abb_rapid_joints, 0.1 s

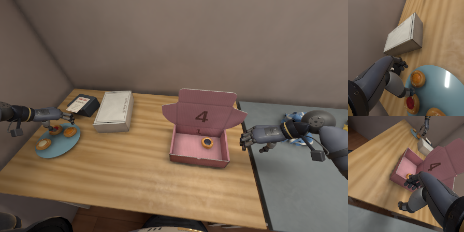R joints 6 58 -7 110 92 -81 -60, 407 -307 129, 1 0 -100, 15 99 0, 52, tips 15 13 124, 21 80 125, 4 81 125, -12 81 121, -27 83 109. L joints 39 71 -48 55 120 -58 -89, 512 588 83, 13 11 -99, -65 76 0, 65, tips 15 -7 124, 24 -87 126, 6 -86 125, -10 -40 66, -21 -39 60. Torso joints 748. Base. Head 3 50. Camera 127 5 655, 64 3 -77, 5 -100 0
T_ROB_R: MoveAbsJ [6.4,58.2,-6.8,109.8,91.7,-81.2,-60.1], vmax, fine, tool0;
T_ROB_R: g_MoveTo 52.0;
T_ROB_R: Set_thumb [14.7,13.4,124.1];
T_ROB_R: Set_index [20.9,80.1,125.5];
T_ROB_R: Set_middle [3.6,80.7,125.0];
T_ROB_R: Set_ring [-12.4,80.8,121.4];
T_ROB_R: Set_little [-27.5,82.9,109.3];
T_ROB_L: MoveAbsJ [38.8,70.8,-48.5,54.9,120.0,-58.3,-89.3], vmax, fine, tool0;
T_ROB_L: g_MoveTo 64.8;
T_ROB_L: Set_thumb [14.7,-6.9,124.2];
T_ROB_L: Set_index [23.7,-87.0,125.6];
T_ROB_L: Set_middle [6.2,-86.4,125.1];
T_ROB_L: Set_ring [-9.5,-40.3,66.1];
T_ROB_L: Set_little [-21.3,-39.3,59.8];
Set_torso [748.1];
Set_base [0.0,0.0,0.0];
Set_head [3.0,50.1];

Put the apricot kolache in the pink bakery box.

T_ROB_R: g_MoveTo 52.2;
T_ROB_R: Set_thumb [14.8,14.3,124.1];
T_ROB_R: Set_index [20.9,80.2,125.1];
T_ROB_R: Set_middle [3.7,80.9,124.8];
T_ROB_R: Set_ring [-12.4,80.5,121.4];
T_ROB_R: Set_little [-27.6,82.7,109.3];
T_ROB_L: MoveAbsJ [38.0,69.9,-48.4,54.0,119.9,-57.3,-89.9], vmax, fine, tool0;
T_ROB_L: Set_thumb [14.9,-7.1,124.2];
T_ROB_L: Set_index [23.7,-86.8,125.6];
T_ROB_L: Set_middle [6.1,-86.6,125.1];
T_ROB_L: Set_little [-21.2,-39.3,59.9];
